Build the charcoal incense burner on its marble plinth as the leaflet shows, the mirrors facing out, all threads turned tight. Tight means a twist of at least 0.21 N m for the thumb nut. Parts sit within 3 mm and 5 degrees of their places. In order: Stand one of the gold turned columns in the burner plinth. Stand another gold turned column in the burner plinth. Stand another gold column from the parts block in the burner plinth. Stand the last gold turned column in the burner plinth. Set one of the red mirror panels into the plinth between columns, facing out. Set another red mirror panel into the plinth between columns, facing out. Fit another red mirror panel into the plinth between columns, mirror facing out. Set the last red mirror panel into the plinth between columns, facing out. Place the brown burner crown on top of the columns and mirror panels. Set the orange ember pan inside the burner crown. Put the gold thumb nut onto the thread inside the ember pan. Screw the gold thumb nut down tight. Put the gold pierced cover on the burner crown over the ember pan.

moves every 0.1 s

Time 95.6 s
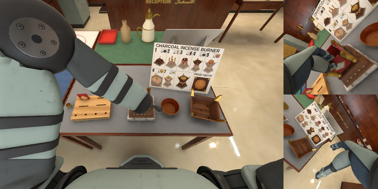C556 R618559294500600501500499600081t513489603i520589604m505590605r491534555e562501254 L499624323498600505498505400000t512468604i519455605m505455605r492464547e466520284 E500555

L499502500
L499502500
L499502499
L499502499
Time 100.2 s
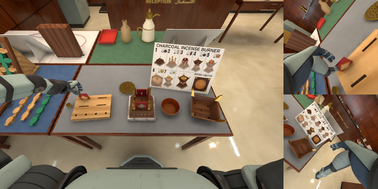C556 R618559293500600501500499600081t513489603i520589604m505590605r491534555e563501253 L406638347500600500509500400022t512478604i520443605m506443605r492466555e389544271 E500555

hold
hold
hold
hold
L502499499
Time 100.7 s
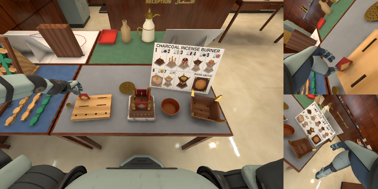C556 R618559294500600501500499600081t513489603i520589604m505590605r491534555e563501254 L406638347500600500509500400022t512478604i520443605m506443605r492466555e389544271 E500555

hold
hold
hold
L501508499t501500500
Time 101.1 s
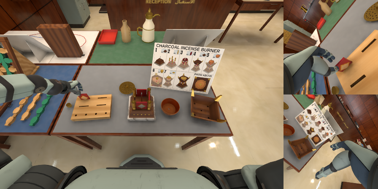C556 R618559294500600501500499600081t513489603i520589604m505590605r491534555e563501254 L406638347500600501509501400022t512478604i520443605m506443605r492466555e389544271 E500555

L502515499499499500500t501495499i500503499m499502499
L501517499t500499500i500502500m500501500
L501513500t500497500i500504500m500504500
L500507499t500495500i500502500m500502500
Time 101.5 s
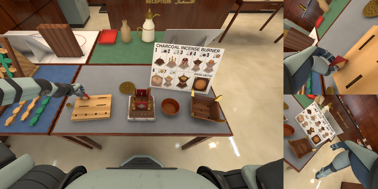C556 R618559293500600501500499600081t513489603i520589604m505590605r491534555e563501253 L407645347500600499509499400017t513476604i520446605m506446605r492466555e390547274 E500555

Lt501486496i499506498m499506498r500500498
Lt500500501i500501500m500501500r500500501
L501499499t500501500r500500501
Lt500498500i500502500m500502500r500500499
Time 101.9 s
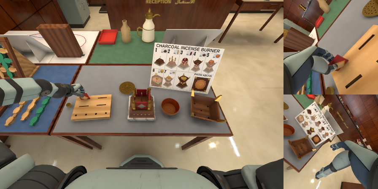C556 R618559293500600501500499600081t513489603i520589604m505590605r491534555e563501254 L407645347500600500509500400011t513471604i519448605m505448604r492466556e390547275 E500555

Lt501487495i499508498m500507498
Lt500502501i501500500m500500501r500501500
Li501499501m500501501r500500501
Lt500499500i501500500
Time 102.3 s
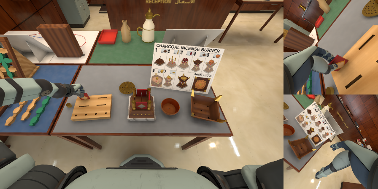C556 R618559293500600501500499600081t513489603i520589604m505590605r491534555e563501254 L407645347500600500509500400007t513470604i520450605m505450605r492467555e390547275 E500555

Lt501488496i499506498m500506497r500499498
Lt502480492i498510496m499509495
Lt500504502i500498501m500499501r500500501
Lt500498500i500501500m500502500r500500501
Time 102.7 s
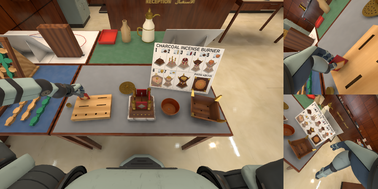C556 R618559293500600501500499600081t513489603i520589604m505590605r491534555e563501254 L407645347500600500509500400004t513468603i520451605m505451605r492466554e390547275 E500555

Lt501490496i499505498m500506498r500500499
Lt502482492i499508497m500509496
hold
Li499508497m499509496r500500498
Lr500500498
Lr500500498
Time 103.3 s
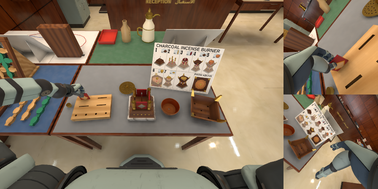C556 R618559293500600501500499600081t513489603i520589604m505590605r491534555e563501254 L407645347500600500509500400001t513466603i520453604m505452605r492466551e390547275 E500555

Lr500500498
Lt501488495i499506498m500507497
Lt500496499i500502500m500502499r500500501
Lt500501500i500499500m500499500
hold
Li500499500m500499500
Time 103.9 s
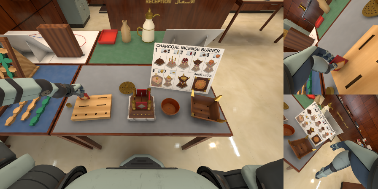C556 R618559293500600501500499600081t513489603i520589604m505590605r491534555e563501254 L407645347500600500509500400004t513468603i520451605m505451605r492466551e390547275 E500555

Lt500500499i500499500m500499500
Lt500503501i500499501r500501504
Li500503500
Lt500504501
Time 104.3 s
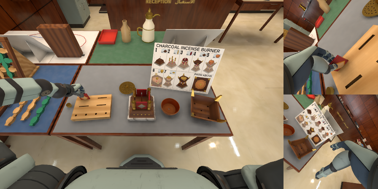C556 R618559293500600501500499600081t513489603i520589604m505590605r491534555e563501254 L407645347500600500509500400007t513471604i520452605m505450605r492467555e390547275 E500555

Li500505500
Li500504500
Li500504500
Lt500497500i499501500m500501500
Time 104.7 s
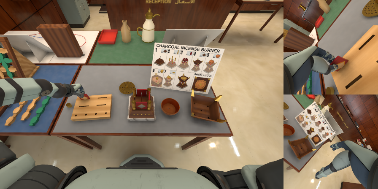C556 R618559293500600501500499600081t513489603i520589604m505590605r491534555e563501254 L407645347500600500509500400007t513472604i521455605m505450605r492467555e390547275 E500555

Lt501489497i498504498m500505498r500499499
Lt502481493i497508496m500508496r500500497
Lt502481492i498509495m500508496
Li498512495m500507497r500500498
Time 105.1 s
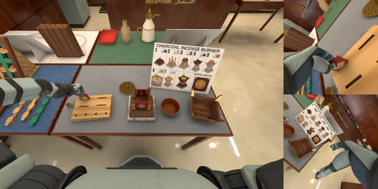C556 R618559293500600501500499600081t513489603i520589604m505590605r491534555e563501254 L407645347500600500509500400001t513468603i520455605m505454603r492467553e390547275 E500555

Lr500500498
Lr500500498
Li496511495r500500498
hold
Lt501487495i497508497m499504498r500500499
Lt500496499i500503499m500502499
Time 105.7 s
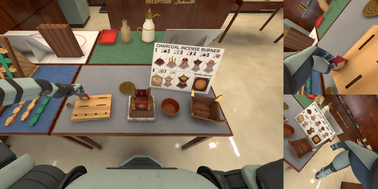C556 R618559293500600501500499600081t513489603i520589604m505590605r491534555e563501254 L407645347500600500510500400001t513468603i520455605m506454604r492466550e390547275 E500555

Lt500501500i501500500m500499500r500500501
Li501500500
Li500499500m500499500
Lt500500499i500499500m500499500
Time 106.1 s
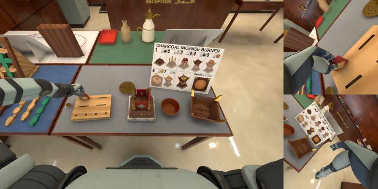C556 R618559293500600501500499600081t513489603i520589604m505590605r491534555e563501254 L407645347500600500509500400004t513471604i522454606m506453604r492466551e390547275 E500555

Lt500502500i500498500m500498500
Li500498499
Lt500501501i498503500m499499502r500500505
Lt500498501i498505500m499502502
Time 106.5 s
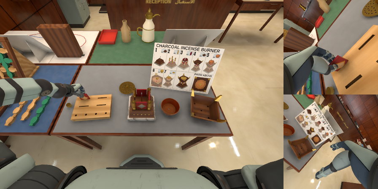C556 R618559293500600501500499600081t513489603i520589604m505590605r491534555e563501254 L407645347500600500509500400008t513472604i521453605m506451604r492466552e390547275 E500555

Lt500497501r500500504
Lt500496501m500505500
Lt500499499m500502499
Lt501491497i499506498m500504498r500500499
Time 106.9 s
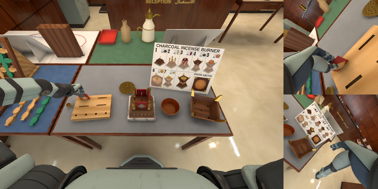C556 R618559293500600501500499600081t513489603i520589604m505590605r491534555e563501254 L407645347500600500509500400004t513471605i520455606m505454606r492466556e390547275 E500555

Lt502483493i498510496m499506496r500500497
Lt502478491i497512495m499509495
hold
Li496512495r500500498
Lr500500498
Lr500500498
hold
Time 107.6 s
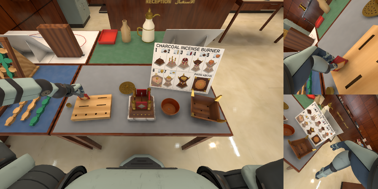C556 R618559293500600501500499600081t513489603i520589604m505590605r491534555e563501254 L407645347500600500509500400001t513469604i520456606m504456605r492466551e390547275 E500555

L500498499r500500498
L500489499
L501481499500501501500
L507477497500504501500r500499498
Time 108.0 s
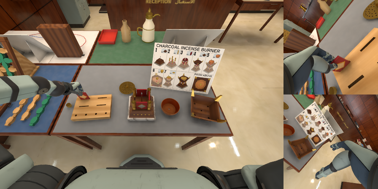C556 R618559293500600501500499600081t513489603i520589604m505590605r491534555e563501253 L407640347499600500508500400001t512469604i520456606m504456605r492466549e390545273 E500555

L516478495500508500500
L532479492500518500500e500491492
L548479490500529500500
L555482488500536500500i497512494m500508496r500499499
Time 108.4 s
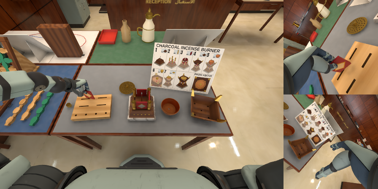C556 R618558294500600501500499600081t513489603i520589604m505590605r491534555e563501254 L422631344500600500477500403001t512469604i520456606m504455605r492465548e391540270 E500555

L557484487500539500500
L556486487500541500500
L556487488500541500500
L556487488500541500500
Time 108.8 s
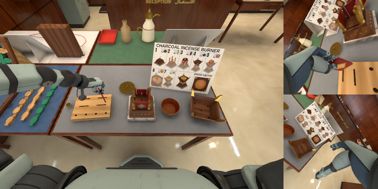C556 R618559294500600501500499600081t513489603i520589604m505590605r491534555e563501254 L443626339499600501431500427000t511469604i523459605m504454605r492464547e396536274 E500555

L556487488499541500500t505479491i494509496r500499500
L557489488499540500500e529496527
L558492490500537499500
L557495492500531499500i496512494
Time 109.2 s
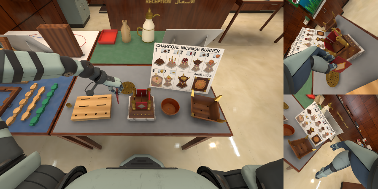C556 R618559293500600501500499600081t513489603i520589604m505590605r491534555e563501254 L467622335500600500403500477001t512469604i520456606m504455605r492464547e408533284 E500555

L553498494500524500500
L540500496500514500500
L525501497
L511500498
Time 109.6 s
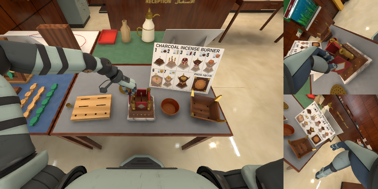C556 R618559293500600501500499600081t513489603i520589604m505590605r491534555e562501253 L485622333500600500400500501001t512469604i518456605m504455605r492464547e421533292 E500555

hold
hold
hold
hold
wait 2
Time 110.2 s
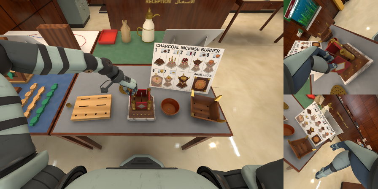C556 R618559293500600501500499600081t513489603i520589604m505590605r491534555e562501253 L485622334500600500400500500001t512469604i518456605m504455605r492464547e421533292 E500555

L498500499
hold
hold
hold
L499499499500499498500
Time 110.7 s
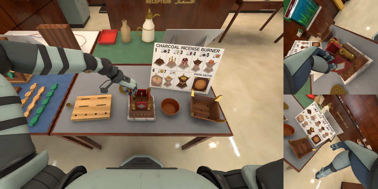C556 R618559293500600501500499600081t513489603i520589604m505590605r491534555e563501253 L485622334500600500400500500001t512469604i518456605m504455605r492464547e421533292 E500555

L497499499499499496500
L495499498498498495500
L494499499498498495500
L497500499498498496500
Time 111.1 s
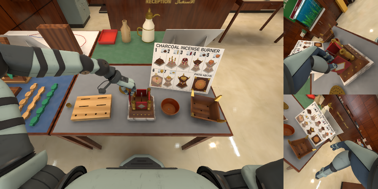C556 R618559293500600501500499600081t513489603i520589604m505590605r491534555e563501253 L484622333505600499400505498001t512469604i518456605m504455605r492464547e417535292 E500555

L501501499
L505501498500500499500
L506501499
L505502499
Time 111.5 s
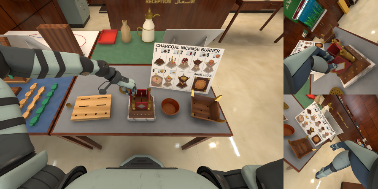C556 R618559293500600501500499600081t513489603i520589604m505590605r491534555e563501253 L485622333508600497400508497001t512469604i518456605m504455605r492464547e417537293 E500555

L505502499
L505502499
L505502499
L505501499t503480492i499513495
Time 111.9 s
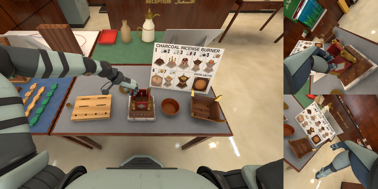C556 R618559293500600501500499600081t513489603i520589604m505590605r491534555e563501253 L488624333508600497400508497001t512469604i518456605m504455605r492464547e419537294 E500555

L505501498
hold
hold
hold
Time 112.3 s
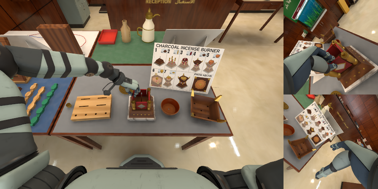C556 R618559293500600501500499600081t513489603i520589604m505590605r491534555e562501253 L489624333508600497400508497001t512469604i521457606m504455605r492464547e420538294 E500555

L499499500500499500500
L500499500500497500500
L500499499500496500500
L500500499500495500500
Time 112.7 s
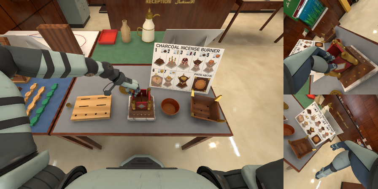C556 R618559293500600501500499600081t513489603i520589604m505590605r491534555e563501253 L489624333508600497401508494001t512469604i521457606m504455605r492464547e419537294 E500555

L500499499501496500500
hold
L499499499500499500500
hold
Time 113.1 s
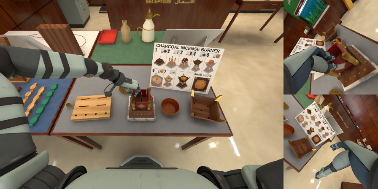C556 R618559293500600501500499600081t513489603i520589604m505590605r491534555e563501253 L489624333508600498401508490001t512469604i521457606m504455605r492464547e419537294 E500555

Lt504479491i496511495
hold
L500501499500499499500
L500502499500498500500
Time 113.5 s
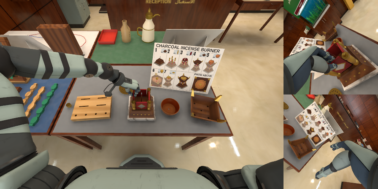C556 R618559293500600501500499600081t513489603i520589604m505590605r491534555e563501253 L489624333509600498401508489001t512469604i519457606m504455605r492464547e419537294 E500555

L499502499
L499502499
L499502499
L499503499
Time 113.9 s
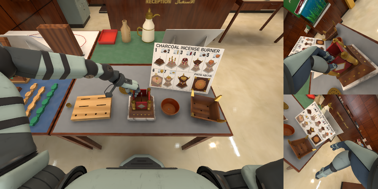C556 R618559293500600501500499600081t513489603i520589604m505590605r491534555e563501254 L489625333508600498401508488001t512469604i519456606m504455605r492464547e419538294 E500555

L499504499
L499500499
hold
hold
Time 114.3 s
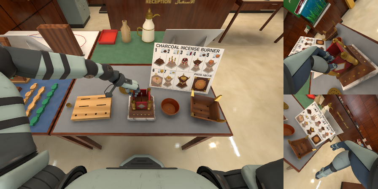C556 R618559294500600501500499600081t513489603i520589604m505590605r491534555e563501254 L489625333508600498401508488001t512469604i519456606m504455605r492464547e419538294 E500555

hold
hold
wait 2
L499499499
L499498499
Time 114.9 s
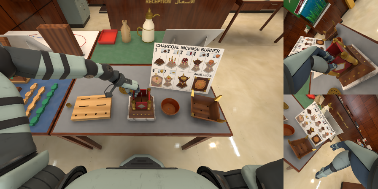C556 R618559293500600501500499600081t513489603i520589604m505590605r491534555e563501254 L489625333508600498401508488001t512469604i519456606m504455605r492464547e419537294 E500555

L500497499500501499500
L500498499499502499500
L499499500499503499500
L499499499499503499500
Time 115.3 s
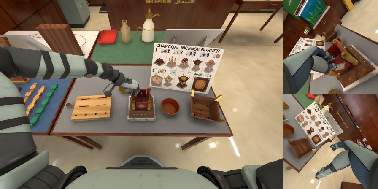C556 R618559293500600501500499600081t513489603i520589604m505590605r491534555e563501253 L489624333509600497401509491001t512469604i519456606m504455605r492464547e419538294 E500555

L500499499499502499500
hold
Li498513494m500508496
L499500499
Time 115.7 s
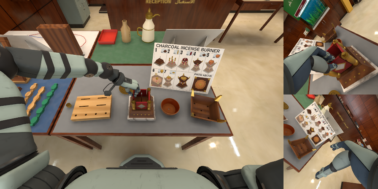C556 R618559293500600501500499600081t513489603i520589604m505590605r491534555e563501253 L489624333510599496401510492000t512469604i522458605m504454605r492464547e419538295 E500555

hold
hold
hold
L499498499
Lt506479491
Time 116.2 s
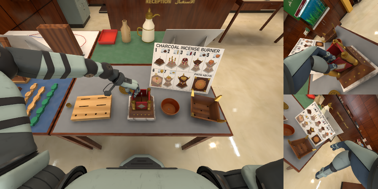C556 R618559293500600501500499600081t513489603i520589604m505590605r491534555e563501253 L489624333510599496401510492000t511469604i523459605m504454605r492464547e419538294 E500555

L500499499500498501500
L500499499500495501500
L500499499501494502500
L500499498501494502500
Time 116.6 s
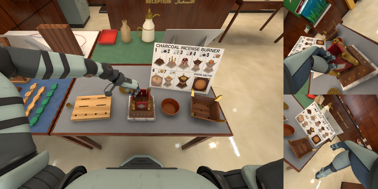C556 R618559293500600501500499600081t513489603i520589604m505590605r491534555e563501253 L489624333508600497401508486000t512469604i523459605m504454605r492464547e419537294 E500555

L500499498501495501500i493512495
L500499499501495501500
hold
Lt506478491i493513494
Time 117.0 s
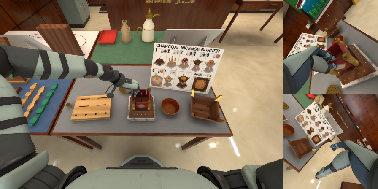C556 R618559293500600501500499600081t513489603i520589604m505590605r491534555e563501253 L489624333507600498402506480000t512470604i523459605m504454605r492464547e419536293 E500555

hold
hold
Lt507478491i496512494
L500500499
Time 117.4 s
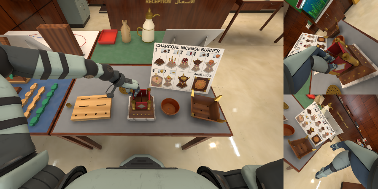C556 R618559293500600501500499600081t513489603i520589604m505590605r491534555e563501253 L489624333507600498402506480001t512469604i520458606m504455605r492464547e419536293 E500555

L501500499
L501501499t506478490i493513493
L500502499
L499503499
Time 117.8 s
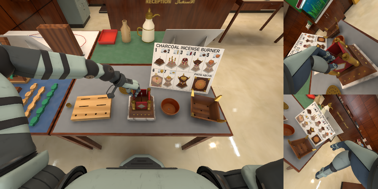C556 R618559293500600501500499600081t513489603i520589604m505590605r491534555e562501253 L490625334507600498402506480001t512469604i520457605m504455605r492464547e419536294 E500555

L499503499i496514494
L499504499
L499505499
L499499499
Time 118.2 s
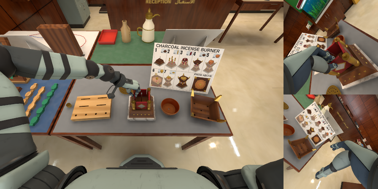C555 R618559293500600501500499600081t513489603i520589604m505590605r491534555e563501254 L490625334507600499402507480000t513469604i521457606m504455605r492464547e419537294 E500555

Li494515492
hold
hold
hold
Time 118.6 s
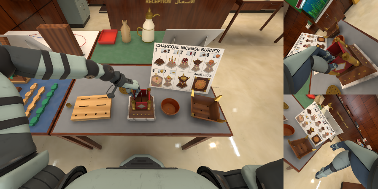C556 R618559293500600501500499600081t513489603i520589604m505590605r491534555e563501253 L490625334507600498402506480000t513469604i521457605m504455605r492464547e420536294 E500555

hold
hold
L499498499
L499497499
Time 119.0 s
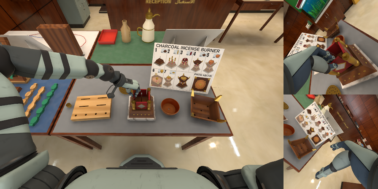C556 R618559293500600501500499600081t513489603i520589604m505590605r491534555e563501253 L490625334507600498402506480000t513469604i521457605m504455605r492464547e419536294 E500555

L499498499500502499500
L499499499500504498500
L498499499500505498500
L498499499500505499500
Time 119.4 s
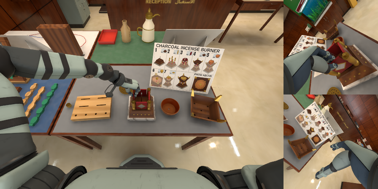C556 R618559293500600501500499600081t513489603i520589604m505590605r491534555e563501253 L489624334509600498401508485000t513469604i521457605m504455605r492464547e419537294 E500555

L498499499500505499500
L499500499500504499500
L499500499500502499500
hold
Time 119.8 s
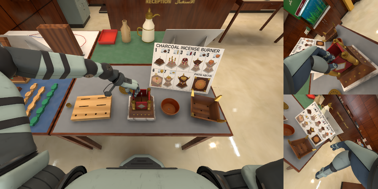C556 R618559293500600501500499600081t513489603i520589604m505590605r491534555e563501253 L489625334510599497401509490000t513469604i521457605m504455605r492464547e419538294 E500555

L499499499
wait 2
L500498499
hold
L499499500
